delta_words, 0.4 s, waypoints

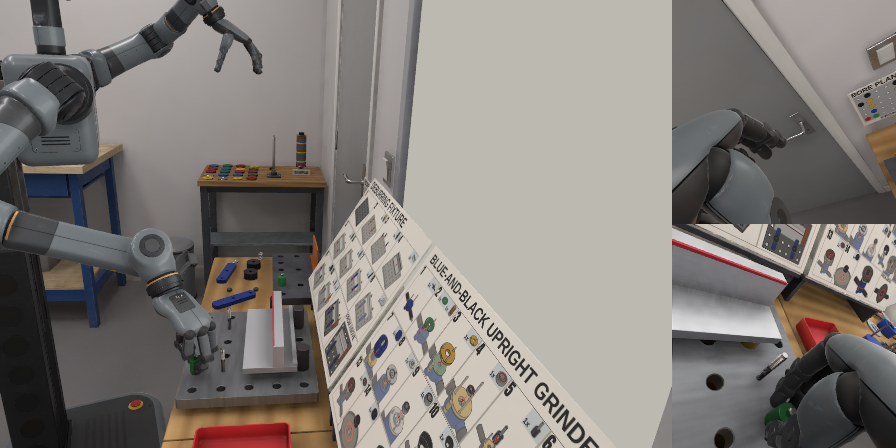R -236 536 754, 0 100 -3, 80 -2 -60, 13, tips 17 32 123, 25 60 124, 6 62 124, -14 43 56. L -281 28 1434, 0 100 0, -91 0 -42, 96, tips 17 13 122, 29 -106 123, 6 -107 125, -18 -107 121. Base. Camera 1412, 1 32 95, 100 -4 0

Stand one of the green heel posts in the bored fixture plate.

R down 6 tipright 1 close 13t502515495i499492497m500492497r500499500 L right 0 B501500500
